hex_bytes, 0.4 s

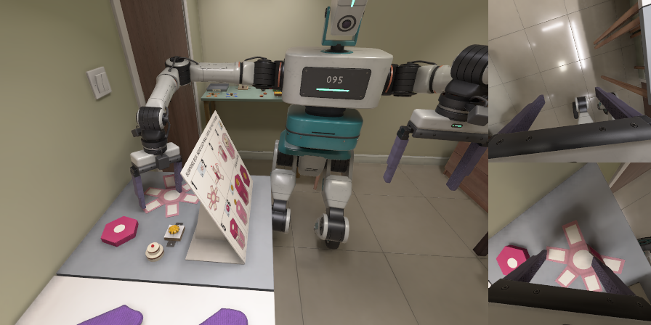R -271 493 561, -8 99 -7, 70 11 71, 114. L 418 341 438, 0 100 0, -98 0 21, 128. Base. Camera 512, -1 55 84, 100 1 0

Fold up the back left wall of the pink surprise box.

7FF81F7A395E7EF7F6275800800800800800800000800800800
